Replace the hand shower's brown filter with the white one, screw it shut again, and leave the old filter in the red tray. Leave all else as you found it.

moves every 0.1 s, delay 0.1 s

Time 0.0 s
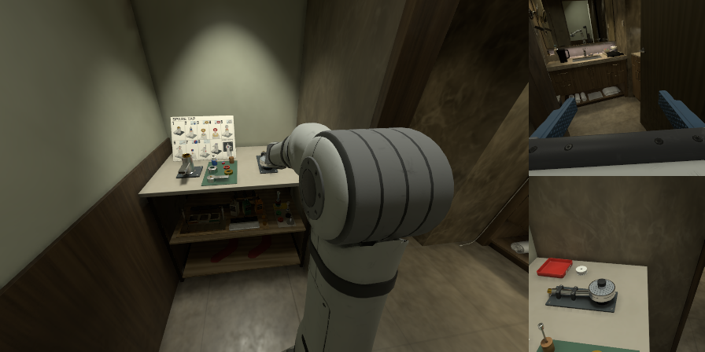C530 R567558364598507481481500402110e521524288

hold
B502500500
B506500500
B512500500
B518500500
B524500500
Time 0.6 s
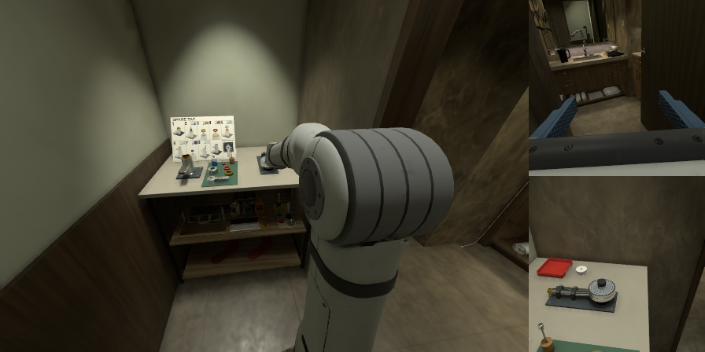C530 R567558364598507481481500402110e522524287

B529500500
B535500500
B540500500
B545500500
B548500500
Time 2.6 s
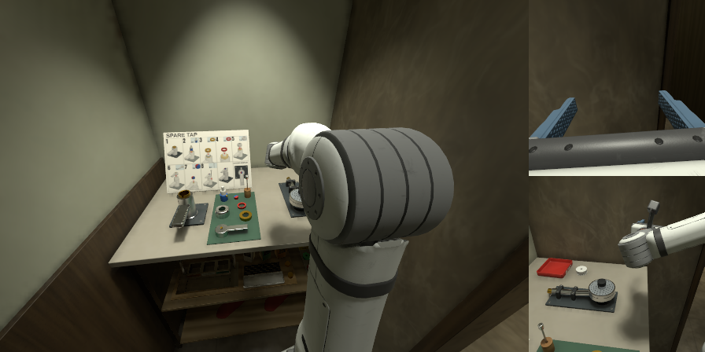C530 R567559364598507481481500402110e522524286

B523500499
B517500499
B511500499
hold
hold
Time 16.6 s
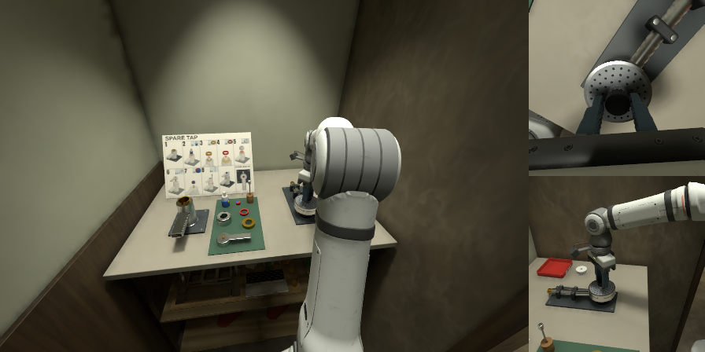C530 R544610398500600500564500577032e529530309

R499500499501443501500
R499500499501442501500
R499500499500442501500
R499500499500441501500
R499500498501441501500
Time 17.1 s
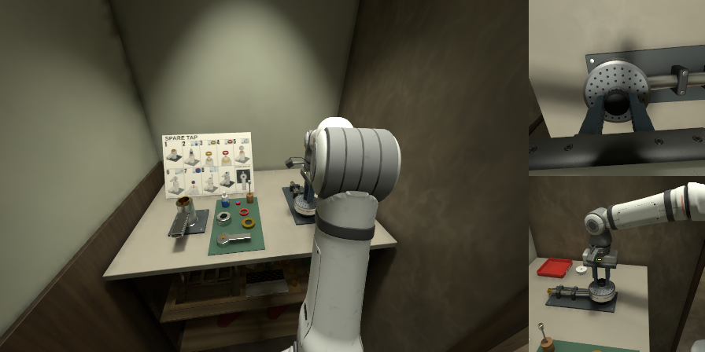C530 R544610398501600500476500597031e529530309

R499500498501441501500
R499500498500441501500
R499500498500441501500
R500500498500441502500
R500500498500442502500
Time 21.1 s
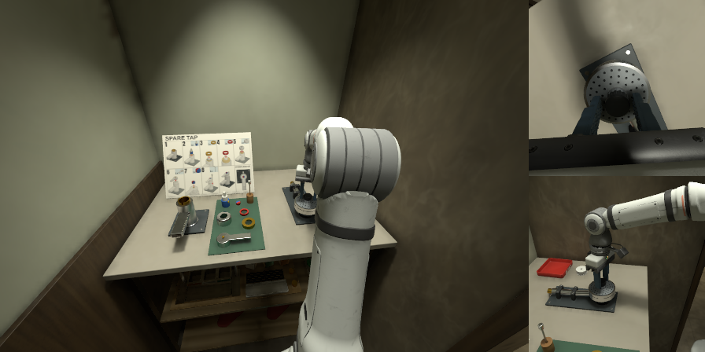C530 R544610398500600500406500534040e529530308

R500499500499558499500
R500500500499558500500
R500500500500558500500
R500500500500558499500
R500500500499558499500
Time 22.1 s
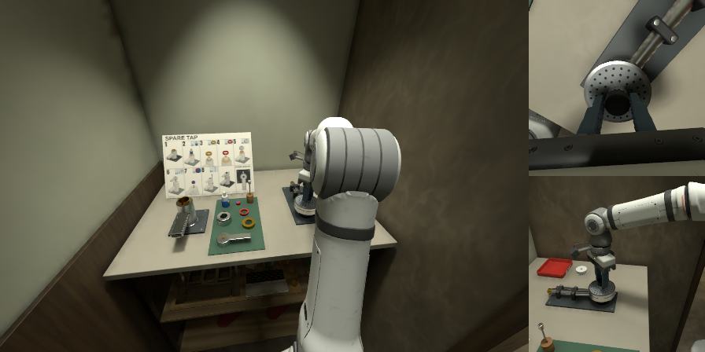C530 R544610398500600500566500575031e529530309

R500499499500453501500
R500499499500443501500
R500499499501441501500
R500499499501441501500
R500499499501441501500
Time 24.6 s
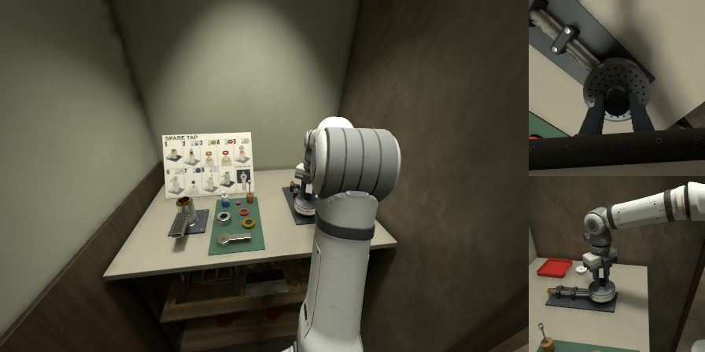C530 R544610398500600500587500450031e529530309

R500500500500525500500
R500500500500546500500
R500500500500556500500
R500499500499558499500
R500500500499558499500
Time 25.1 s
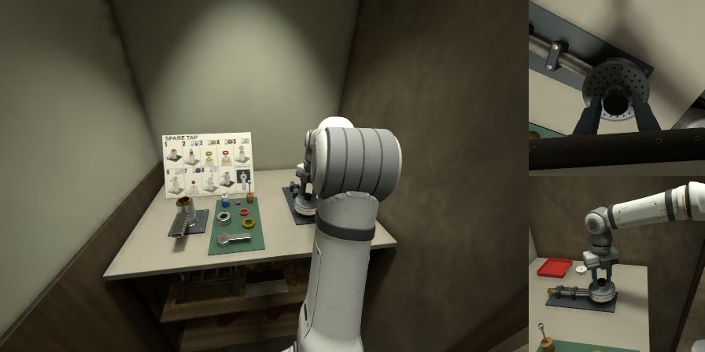C530 R544609398500600500555500417041e529530308

R500500500499558499500
R500500499500558499500
R500500500500558499500
R500500500499558500500
R500499500499558500500
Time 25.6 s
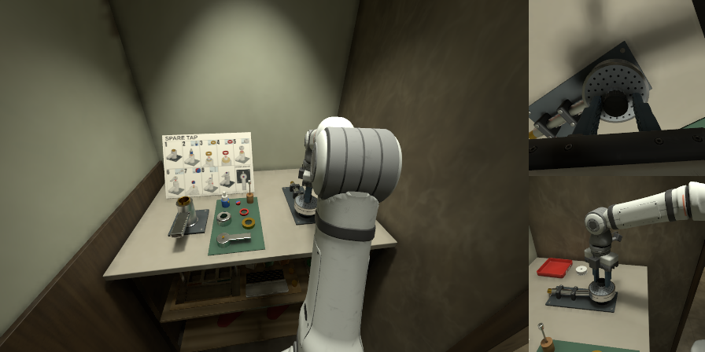C530 R544609398500600500455500410041e529529308

R500500500499558499500
R500499500500558499500
R500500500500558499500
R500500500499558500500
R500500500499557500500
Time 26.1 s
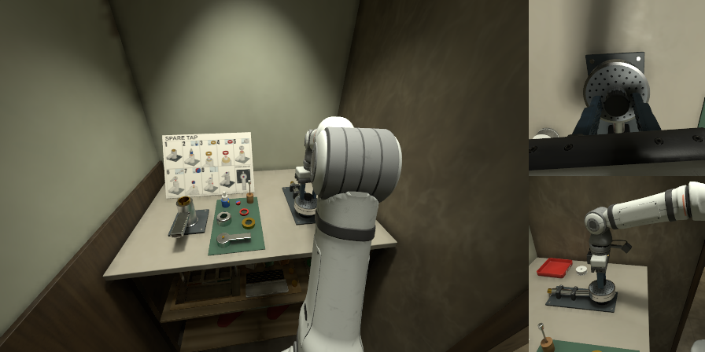C530 R544609398500600500400500494041e529529308

R501500500500557499500
R500500500500558499500
R499499500499558500500
R500500500499558500500
R501500500499558499500
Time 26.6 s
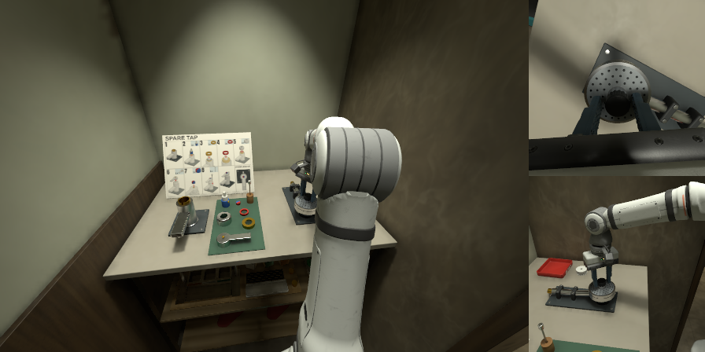C530 R544609398500600500444500583041e529530308

R500500499500558499500
R500500500500558499500
R500499500500558499500
R500499500499554500500
R500500500500535500500
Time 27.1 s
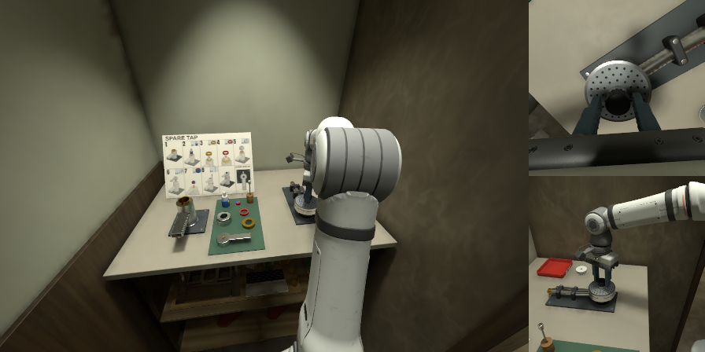C530 R544609398500600500544500590041e529530308

hold
hold
hold
R500500500500496500460
R500500500500489500500
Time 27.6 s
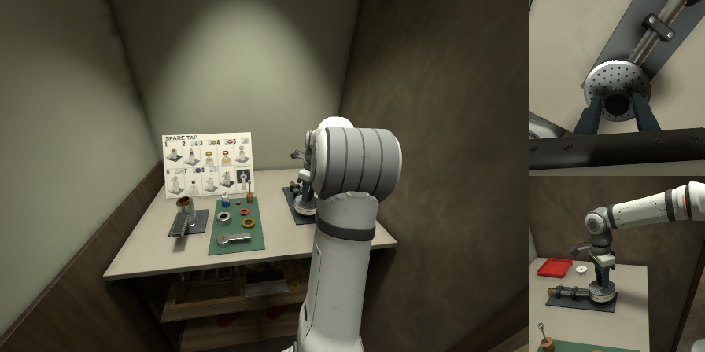C530 R544609398500600500569500572041e529529308

R500500500500471500500
R499499499500453501500
R499499499500444501500
R499499499500442501500
R499499499500442501500
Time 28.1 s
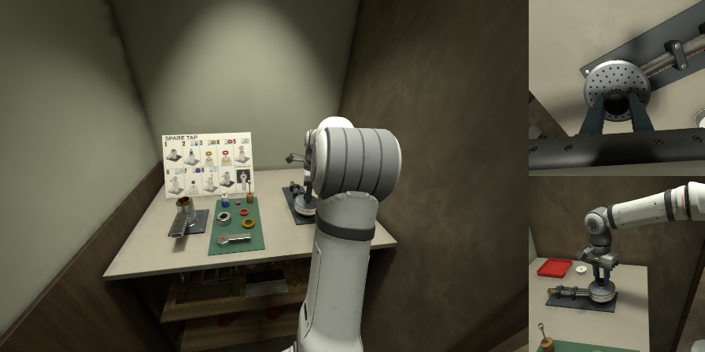C530 R544609398500600500517500599030e529530308

R499499499501442501500
R499499498501442501500
R499499498501442502500
R499499498500442502500
R499499498500442502500
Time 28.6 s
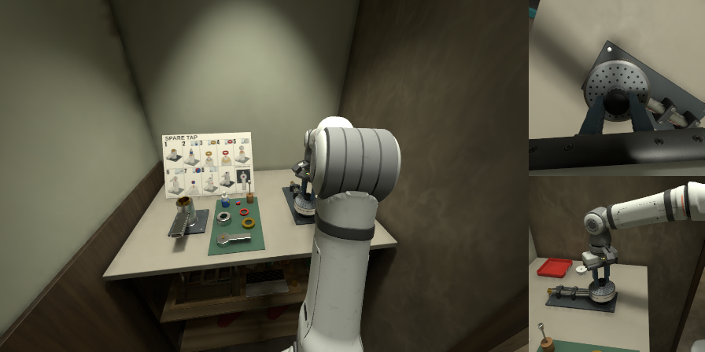C530 R544609398501600500423501564030e529530308

R499499497500442502500
R500499497500442502500
R500499497500441502500
R500499497500441502500
R500499497500442502500
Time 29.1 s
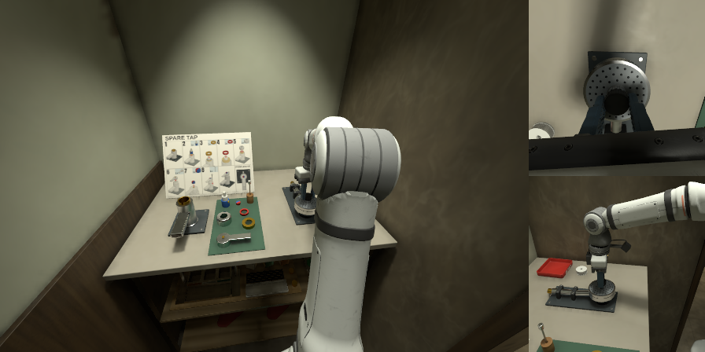C530 R544609398501600501406501466030e529530308

R501499497499442502500
R501499498499442501500
R501499498499442501500
R501499498499442501500
R501499498499442501500
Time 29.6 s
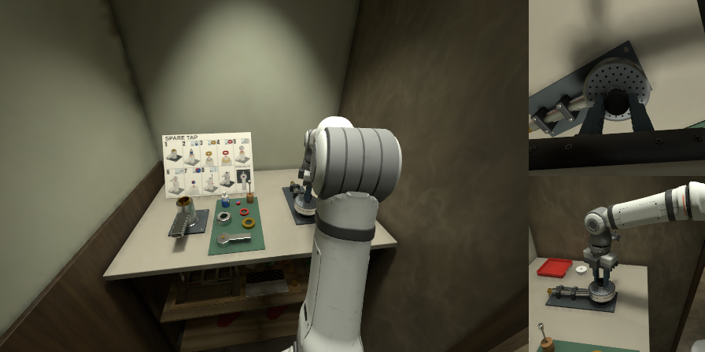C530 R544609398500600501482501402030e529529308

R502499498500442501500
R501499499500442501500
R501499499500442500500
R501499499501446501511
R501499500500469501500
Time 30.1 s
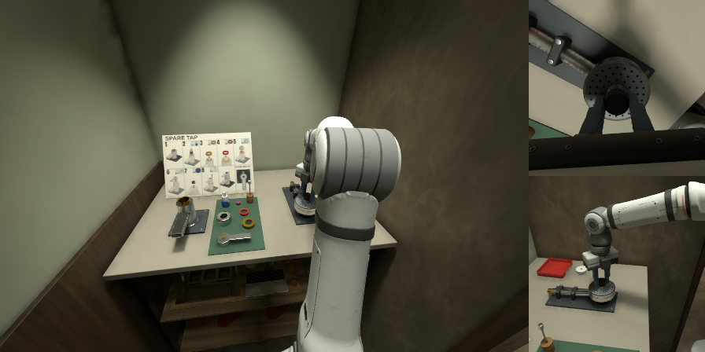C530 R544609398500600500576500435030e529530308

R501499500500497500500
R500500500500526500500
R500500499500547500500
R500500500500556500500
R500500500499558499500
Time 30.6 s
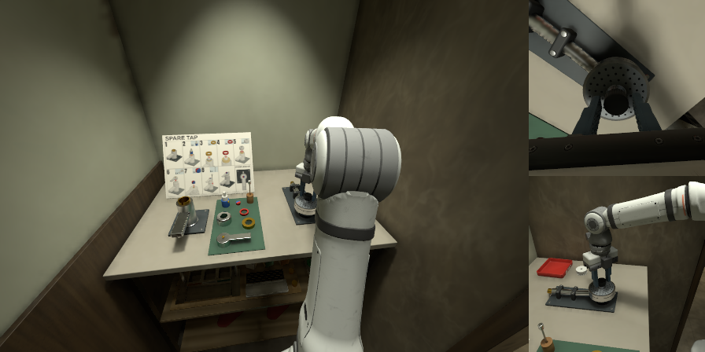C530 R544609398500600500571500430041e529530308

R500500500499558499500
R500500500499558499500
R500499500500558499500
R500500500500558499500
R500500500499558500500
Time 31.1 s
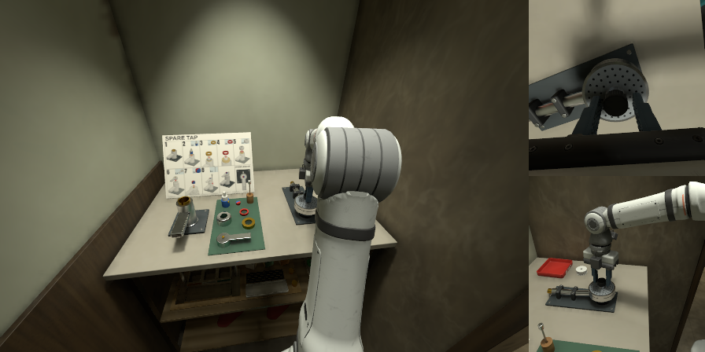C530 R544609398500600500475500403041e529530308

R500500500499558500500
R500500500499558499500
R500500499499557499500
R500499500500557499500
R500499500500558499500
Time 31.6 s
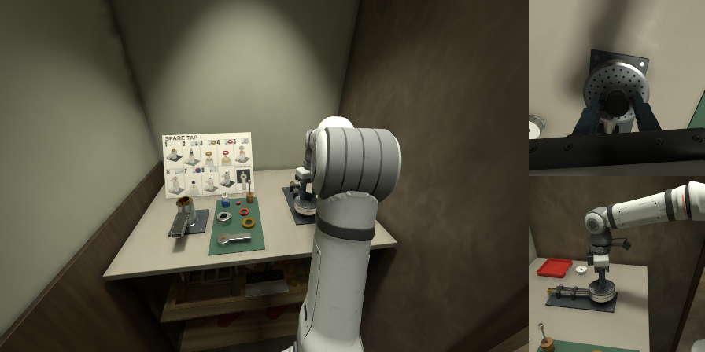C530 R544609398500600500404500473041e529530308

R500500500500558500500
R500500500499558500500
R500500500499558500500
R500500500499558499500
R500500500500558499500
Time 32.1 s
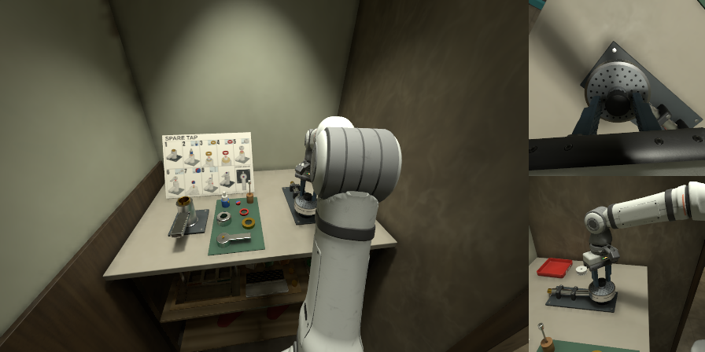C530 R544609398500600500428500569041e529530308

R500500500500558499500
R500500500500558500500
R500499500499558500500
R500499500499558499500
R500500500499553499460
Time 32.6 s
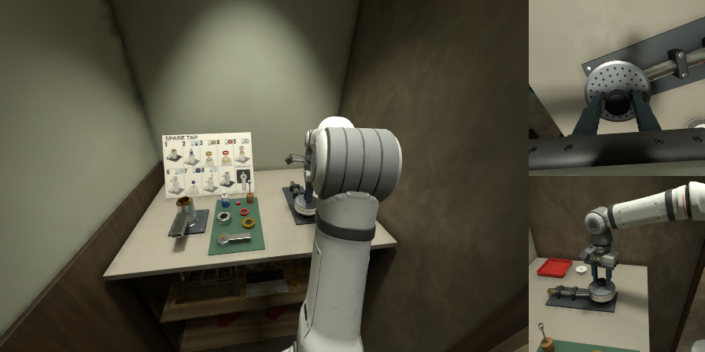C530 R544609398500600500524500597041e529530308

R500500499500531500500
R500500500500503500500
R500500500501474500500
R499500499501453500500
R499500499500443501500
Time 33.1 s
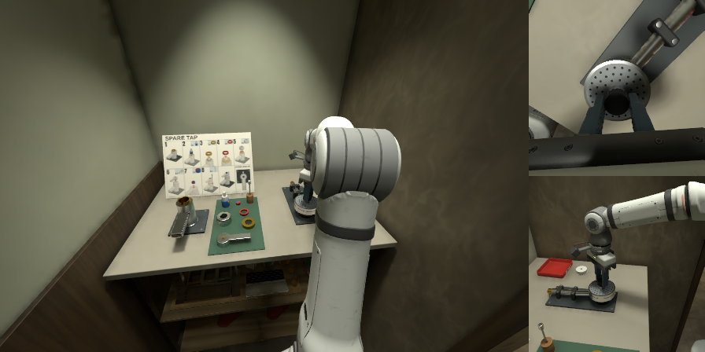C530 R544609398500600500554500584031e529530308

R499499499500441501500
R499499499501441501500
R499499499500441501500
R499499498500441501500
R499499498501441501500
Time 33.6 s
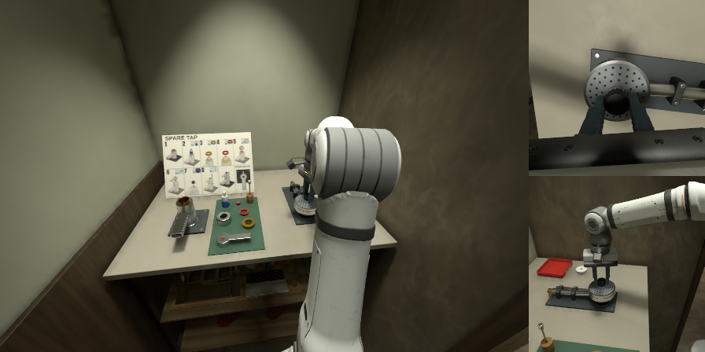C530 R544609398501600500457500590030e529530308

R499499498501441501500
R499499498500441502500
R500499498500441502500
R500499497500441502500
R500499497500441501500
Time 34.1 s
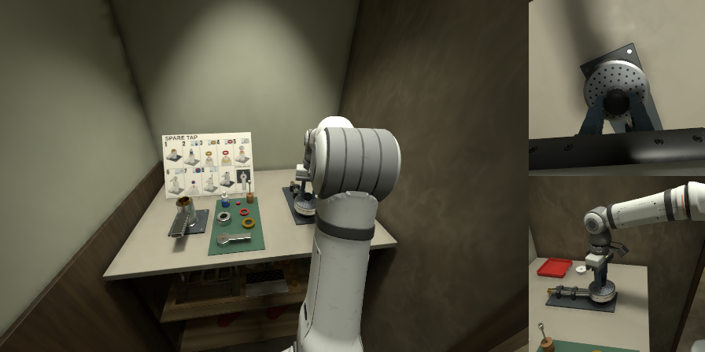C530 R544609398501600500400501508030e529530308

R500500497500441501500
R500500497500441501500
R501499498500441501500
R501499498500441501500
R501499498500441501500
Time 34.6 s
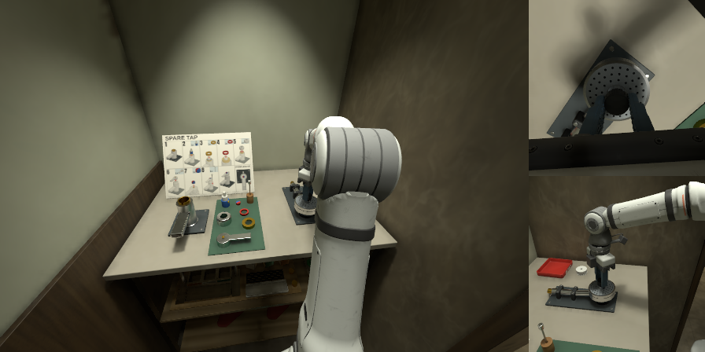C530 R544609398501600501443501418030e529529308

R501499498500441501500
R501499498500441501500
R501499499500441501500
R501498499500441501500
R501497499500441501500
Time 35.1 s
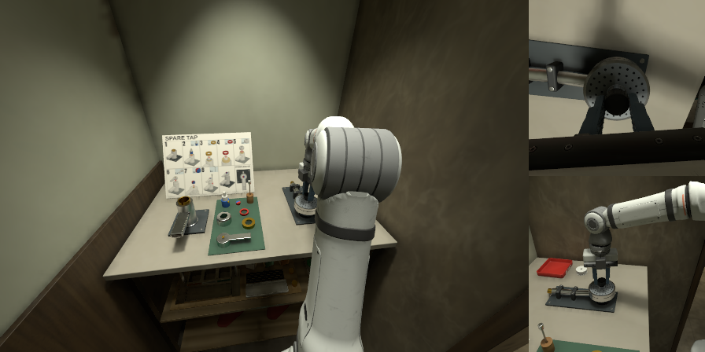C530 R544609398500600500543500410030e529530308

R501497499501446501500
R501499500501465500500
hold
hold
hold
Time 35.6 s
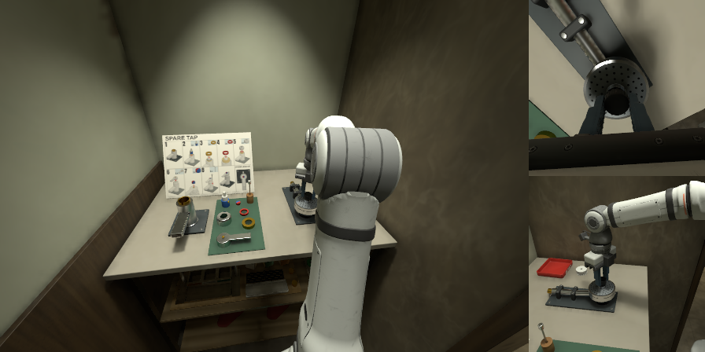C530 R544608398500600500592500462030e529529308

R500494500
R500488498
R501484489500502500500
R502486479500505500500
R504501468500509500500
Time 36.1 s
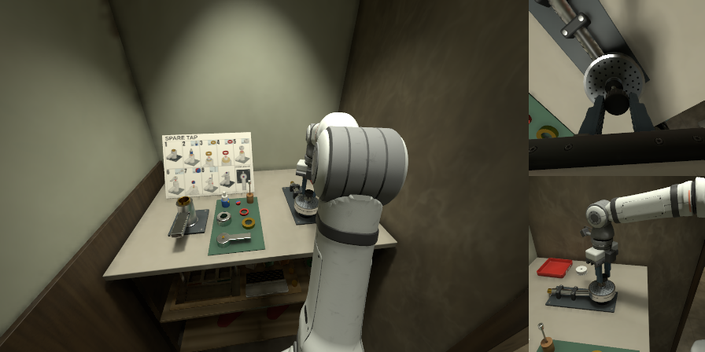C530 R544603395500600500592500460031e528529306

R505520462499511500500
R506532460499511500500
R505536462500510500500
R504539471500507500500
R502541482500505500500
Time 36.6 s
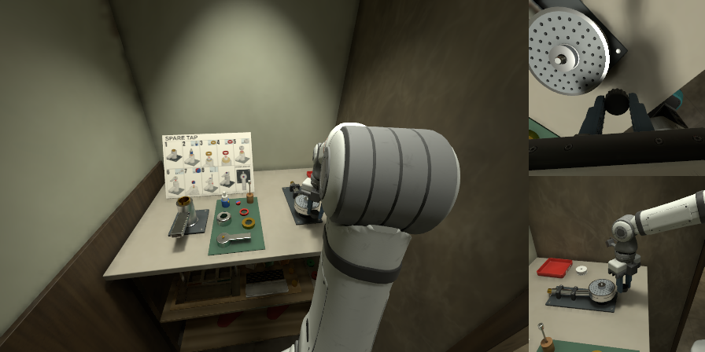C530 R547616376500600500583500444030e527525292

R501536493
R500527497
R501516499
R500509500500500500517
R500504500
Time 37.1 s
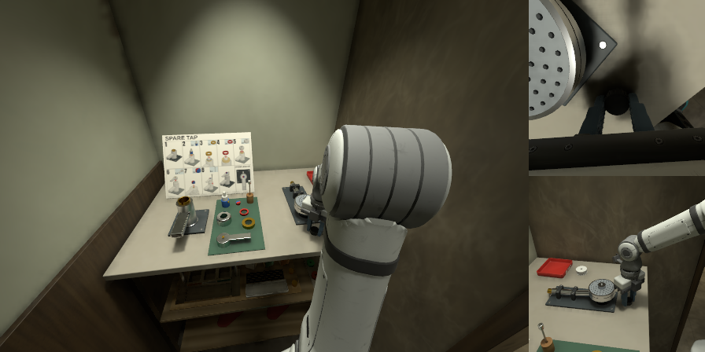C530 R547631373500600500581500442030e528526294

hold
hold
hold
hold
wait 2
R500494500
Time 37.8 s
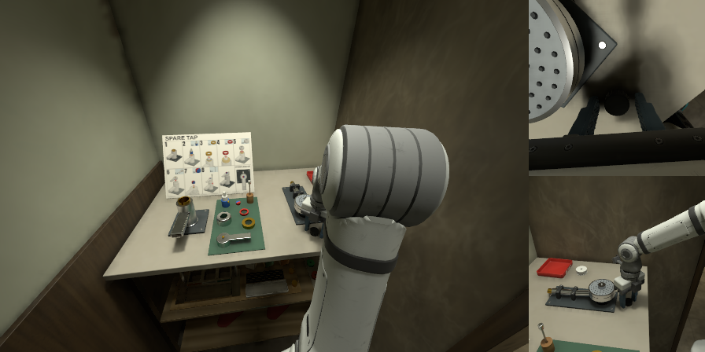C530 R547631373500600500581500442047e528526295

R500486500
R500474502501500498500
R499464505503500497500
R498461510508500494500
R498464515512500491500
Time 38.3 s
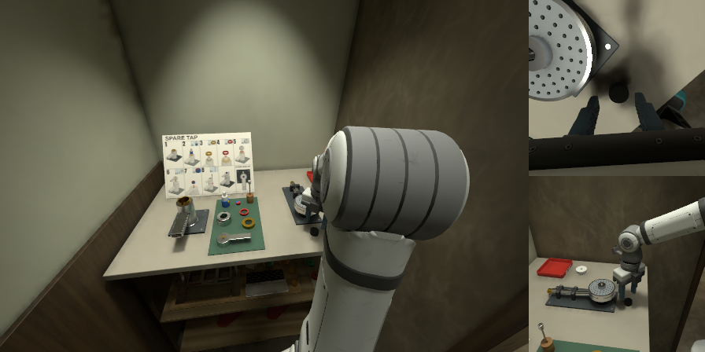C530 R547619374503600503581500442047e527525290

R498472518514501489500
R498480519515501489500
R498485519515501489500
R499488518515501489500
R499490518515501489500
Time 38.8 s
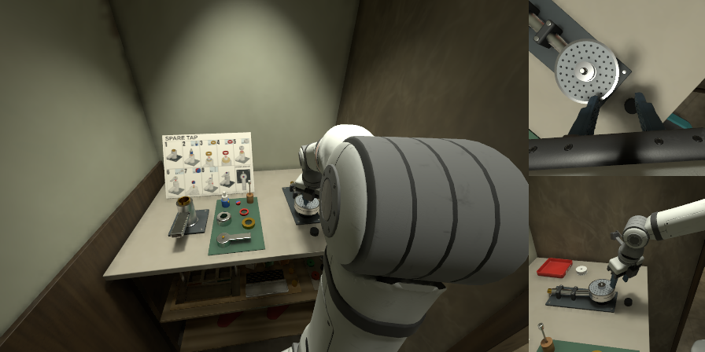C530 R546607384522593528580499440047e524524280

R498492518515501489500
R498492519515501488500
R498493518515500488500
R498494517514500490500
R498495514513501491500
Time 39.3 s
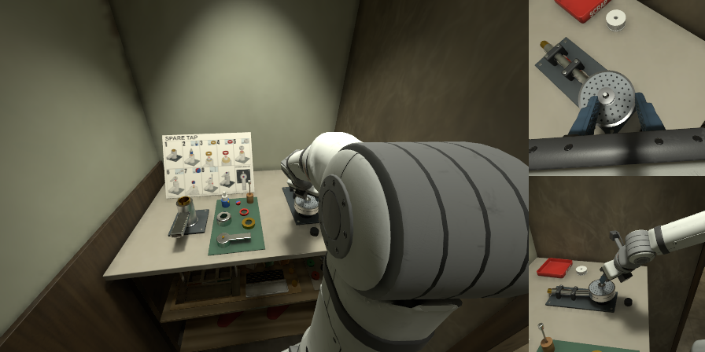C530 R544603393540576551580499440047e523524277

R498497511509501494500
R498498506506500496500
R500498503
hold
hold
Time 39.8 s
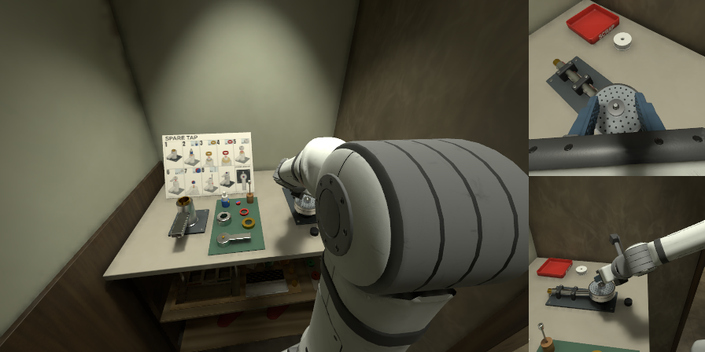C530 R543601398545566559579500439047e523524278

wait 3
R501505502
R502510504
R502518506
R502521505
R501518503
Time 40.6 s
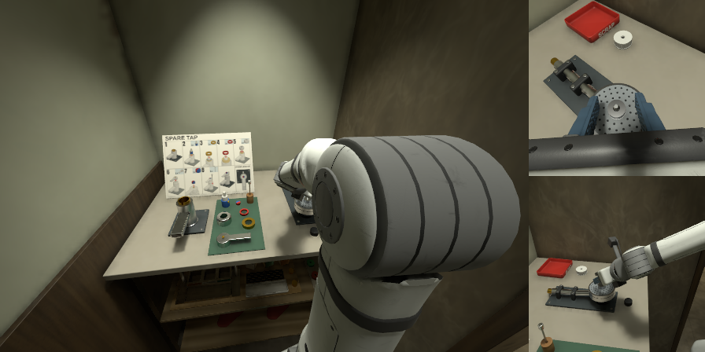C530 R544605399545567559579500439047e523524281

R501511501
R500505500
R500502500
hold
R500500500500500500460
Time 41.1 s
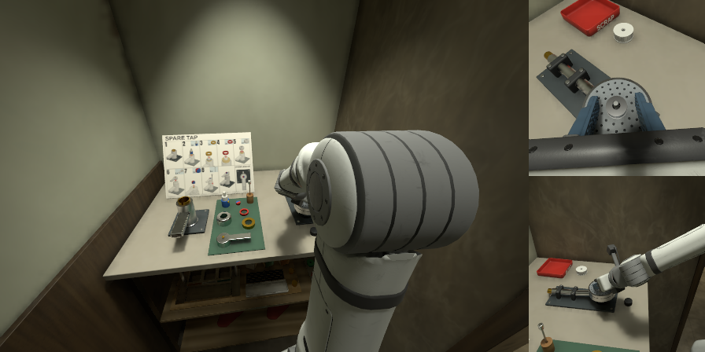C530 R544611400545567559579500439047e523524285

R500500500500500500460
R500500500500500500460
R500500500500500500460
hold
hold
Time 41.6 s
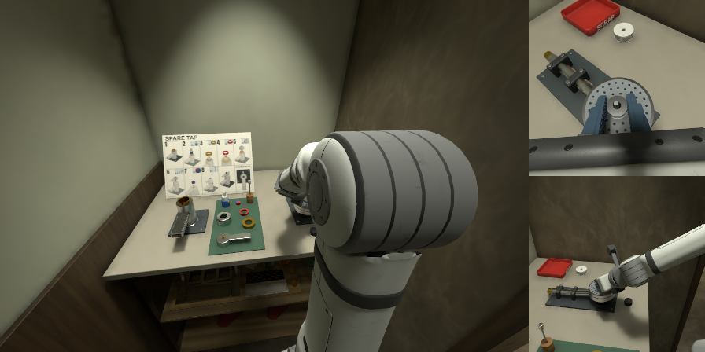C530 R544611400545567559579500439025e523524285

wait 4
R500494500
R500487500
R500480500
R501475500501499500500
R505472501503497499500
